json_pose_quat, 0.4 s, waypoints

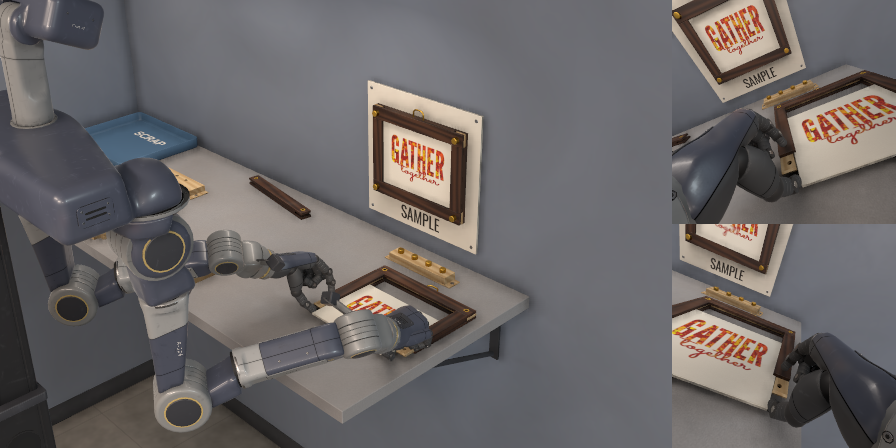R 528 -296 946, 35 31 -89, 94 -7 34, 27, tips 14 17 124, 15 76 125, 6 43 74, -10 40 66, -21 39 60. L 530 -70 949, 33 -29 -90, -94 -7 -32, 27, tips 15 -17 125, 15 -76 125, 6 -43 74, -10 -40 66, -21 -39 60. Base. Camera -545 -1316 1964, 59 66 -46, 73 -68 -3
{"right": {"position": [0.528, -0.296, 0.946], "rotation": [0.014, 0.691, 0.682, 0.238], "gripper": 0.027, "thumb": [0.014, 0.017, 0.124], "index": [0.015, 0.076, 0.125], "middle": [0.006, 0.043, 0.074], "ring": [-0.010, 0.040, 0.066], "little": [-0.021, 0.039, 0.060]}, "left": {"position": [0.530, -0.070, 0.949], "rotation": [0.009, -0.697, 0.680, -0.226], "gripper": 0.027, "thumb": [0.015, -0.017, 0.125], "index": [0.015, -0.076, 0.125], "middle": [0.006, -0.043, 0.074], "ring": [-0.010, -0.040, 0.066], "little": [-0.021, -0.039, 0.060]}, "base": [0.000, 0.000, 0.000]}

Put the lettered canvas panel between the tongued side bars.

{"right": {"position": [0.529, -0.300, 0.946], "rotation": [0.013, 0.692, 0.681, 0.240], "thumb": [0.022, 0.017, 0.124]}, "left": {"position": [0.529, -0.065, 0.949], "rotation": [0.007, -0.698, 0.679, -0.229], "gripper": 0.026, "thumb": [0.022, -0.017, 0.125], "middle": [0.006, -0.043, 0.075]}}
